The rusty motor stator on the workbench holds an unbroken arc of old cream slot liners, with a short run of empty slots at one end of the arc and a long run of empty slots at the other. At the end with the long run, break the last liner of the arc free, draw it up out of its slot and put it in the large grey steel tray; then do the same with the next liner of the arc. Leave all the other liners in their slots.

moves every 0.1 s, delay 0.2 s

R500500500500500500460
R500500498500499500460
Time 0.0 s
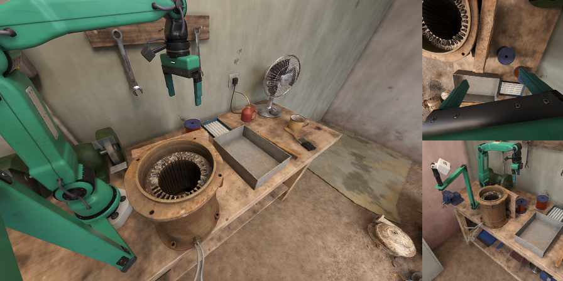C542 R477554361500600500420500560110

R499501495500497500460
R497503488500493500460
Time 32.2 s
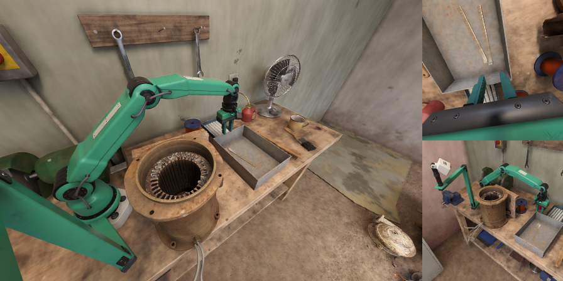C542 R521614394500600500417500445032

hold
hold
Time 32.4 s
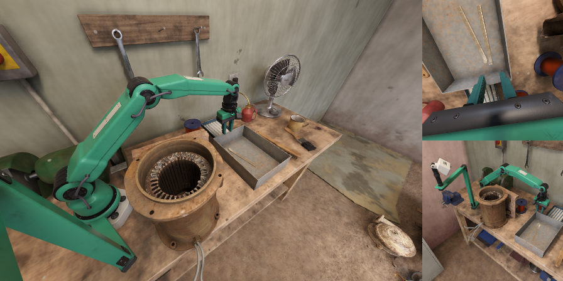C542 R521614394500600500417500445032

hold
hold
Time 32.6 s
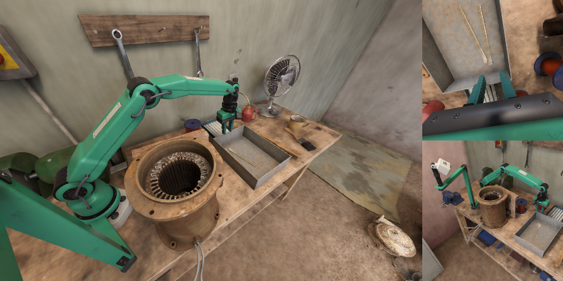C542 R521614394500600500417500445032

done
